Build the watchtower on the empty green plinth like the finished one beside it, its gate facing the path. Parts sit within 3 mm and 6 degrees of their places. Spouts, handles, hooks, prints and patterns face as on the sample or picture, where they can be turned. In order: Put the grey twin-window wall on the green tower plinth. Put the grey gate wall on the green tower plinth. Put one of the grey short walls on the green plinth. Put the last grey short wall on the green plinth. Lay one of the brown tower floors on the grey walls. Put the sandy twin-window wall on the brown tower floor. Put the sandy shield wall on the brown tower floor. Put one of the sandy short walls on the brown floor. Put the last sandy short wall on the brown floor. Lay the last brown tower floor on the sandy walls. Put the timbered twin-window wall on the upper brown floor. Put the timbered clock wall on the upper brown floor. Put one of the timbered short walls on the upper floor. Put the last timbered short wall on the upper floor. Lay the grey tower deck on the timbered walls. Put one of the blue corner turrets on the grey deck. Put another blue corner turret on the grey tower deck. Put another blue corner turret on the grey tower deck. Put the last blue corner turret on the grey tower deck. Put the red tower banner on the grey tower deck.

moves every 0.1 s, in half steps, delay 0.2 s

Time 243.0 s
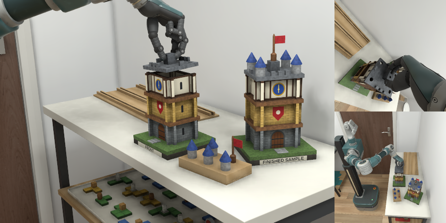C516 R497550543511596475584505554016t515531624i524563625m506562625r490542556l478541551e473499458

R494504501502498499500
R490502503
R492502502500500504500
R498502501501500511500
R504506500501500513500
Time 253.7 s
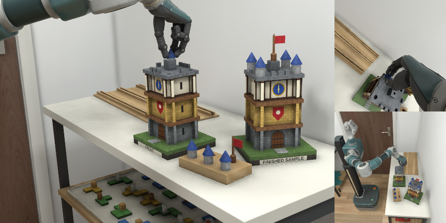C516 R498551555497600500578503562011t515534625i524559625m506561625r490541559l478540554e474503457

hold
R497504499
R497506499
R497508499
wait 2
R497504499t499504499i500499500m500497499
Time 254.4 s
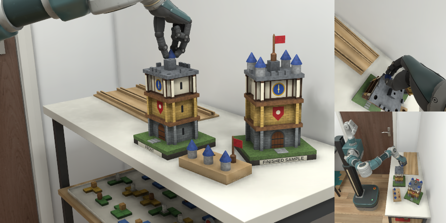C516 R498551555497600500578502562011t515534624i524558625m506561625r490541559l478540554e474503457

R497500499t500500501i500499500m500499500
Rt500499500i500501500m500501500
Rt500498500i500502500m500502500
Rt500498500i500503500m500503500
Rt500497500i500504500m500503500
R497498502t500491499i500511500m500509500r500500502l500500502
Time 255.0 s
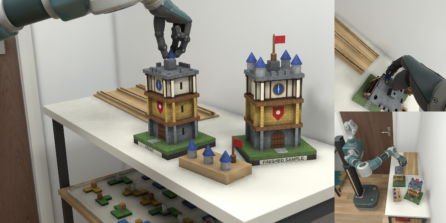C516 R498551555496600500578503562015t515531625i524560625m506563625r490541559l478540554e474503457

R497494502t500489499i500513500m500511500r500498503
R497492502i500509500m500507500r500498503
R497492499t500496500r500499503l500500502
R497494499m501500500
R500492500r500500502l500500502
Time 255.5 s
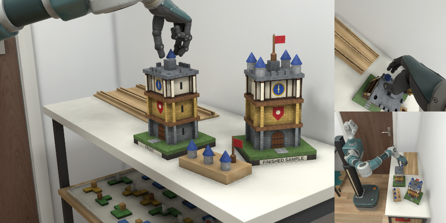C516 R498550555496600500578503562038t515520624i524573625m506573625r490539563l478540557e474503457

R498480501r500500502
R497466499r500501502l501499502
R498464485
R504472466499498498500
R509488438499496498500e483506441
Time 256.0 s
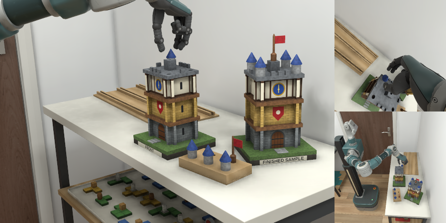C516 R498544554497600500578503562038t515520624i524573625m507573625r490540566l479539560e473501456

R511502418499494498500e477518421
R514512403502492499500e470532409
R516516397500490500500e464538408
R516518397499488498500
R515522400499488498500
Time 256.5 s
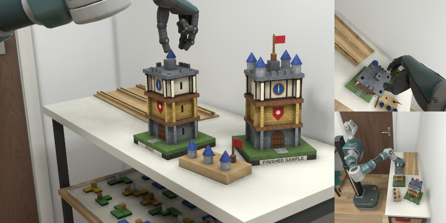C516 R502545533497600500574502567038t515520624i524573625m507573625r490540566l479539560e467506436

R513538408499488498500
R512558420499488498500
R510580440499488498500
R507592455499490498500
R502600471499492498500
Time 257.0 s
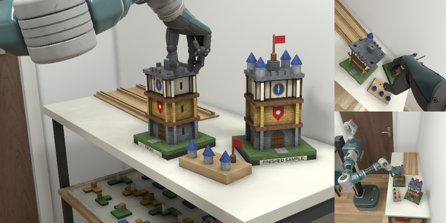C516 R506557511499600500567501575038t515520624i524573625m507573625r490540566l479539560e456517419

R501602481502494499500
R499598489502496499500
R498588492
R498566497
R497544499
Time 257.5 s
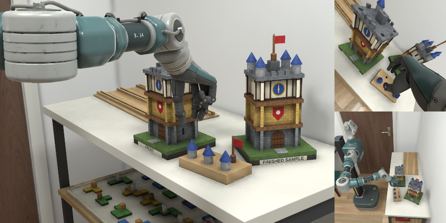C516 R507583506500600500563500578038t515520624i524573625m507573625r490540566l479539560e453523416

R497520502
R497506502
hold
hold
R497510502t500503500i500497500m500497500e503496501
R497524502t500505500i500495500m500495500e507498505
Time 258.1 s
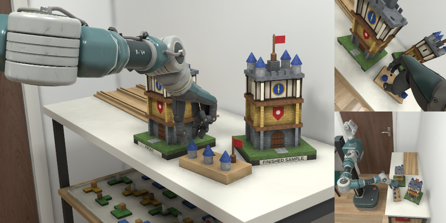C516 R507589506500600500563500578038t515520624i524573625m507573625r490540566l479539560e454523416

R497532502i500495500e508500507
R497532499t500504500i500495500m500495500e507504505
R497526499t500504500i500495500m500495500
R498518501t500504500i500495500m500495500
Rt500504500i500495500m500495500
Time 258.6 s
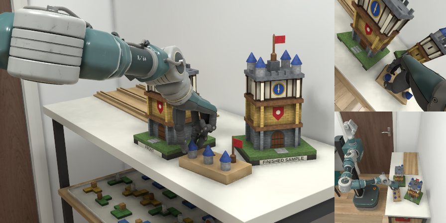C516 R507596506500600500563500578026t515526624i524567625m507567625r490540566l479539560e455523418

Rt500504500i500495500m500495500
Rt500504500i500494500m500495500
Rt500499500i500494500m500499500
Rt500502499i500499499m500498499
R496500500t500507498i499498498m499497498r500500499l500500499
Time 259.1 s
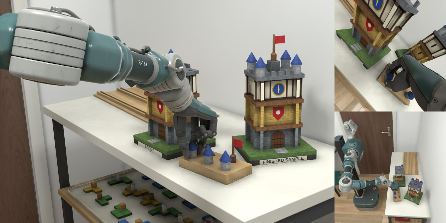C516 R507597506500600500563500578016t515530625i524560626m507561626r490540566l479539560e455523418

Rt501512497i499497498m499495498r500500497l500500497
Rt501509498i499497499m500496499
R498496501r500500497l501500497
R498484501i499496499r500500497l501501497
R498466501m500495498
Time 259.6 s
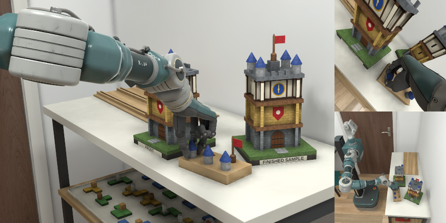C516 R507597506500600500563500578014t515531624i524559625m506561626r491540563l479539557e455523418

R496440500t500508498r499500497l500500498
R494420501r499500497l500500498
R493404504t500509498l500500498
R490394508m499495498r500501498l500501498
R483390510r500501498
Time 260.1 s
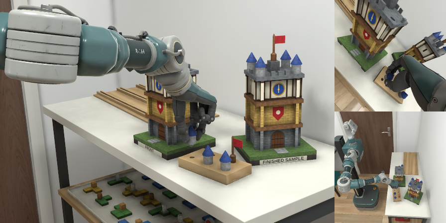C516 R507584506500600500563500578014t515531624i524559625m507561626r490540559l479540553e453522415

R473392513498498501500l500501499
R461402520t501510497i499495498r500501499l500501499
R448416529500498500500m500494497
R434442542500498500500r500501499e509480511
R426462553i499495499r500501499
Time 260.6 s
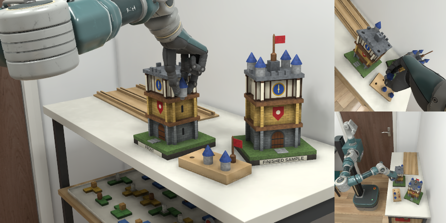C516 R501558509500600500562500578014t515531624i524559625m506561626r490541557l478541552e453519416

R431474569500498500500
R442476585
R466478599500496500500e552456576
R485478605
R499484597
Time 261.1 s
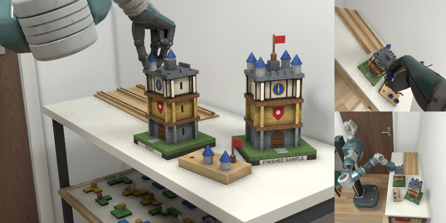C516 R485549526500600500561500579014t515531624i524559625m506560625r490542556l478542551e462510428

R501492580
R501506552
R499516528
R499516510
R497506502
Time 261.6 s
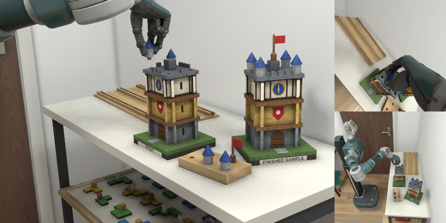C516 R485547546500600500560500580014t515531624i524559625m506560625r490542556l478542551e470505444

Rt499510497m500495498r499501500
hold
hold
R498504501502500499500
R497508502503500498500
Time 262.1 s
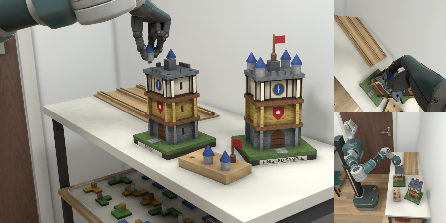C516 R485549547500600500560500580014t514531624i524559625m506561625r490543556l478542551e470505444

R496512500
R496510500502500499500
R498512501
R497512502
R498510501
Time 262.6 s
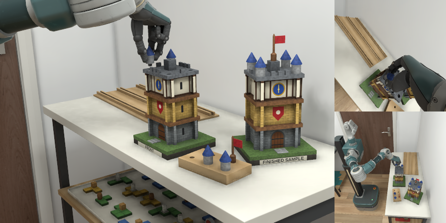C516 R485551547501600502560498580014t514531624i524559625m506561625r489543556l478542551e470507443

R497510499
R497510499t501510498
R497512499
R497510499
R497508499
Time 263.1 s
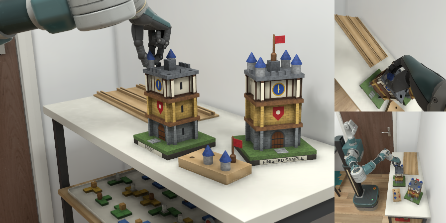C516 R485554547501600502560497580014t514531624i524559625m506561625r489543556l478542551e470508443

hold
hold
R498502501t501505499i500498499m500497499
R498500501t500499500i500499500m500499500
Ri500501500m500501500
R497500499t500499500i500502500m500502500
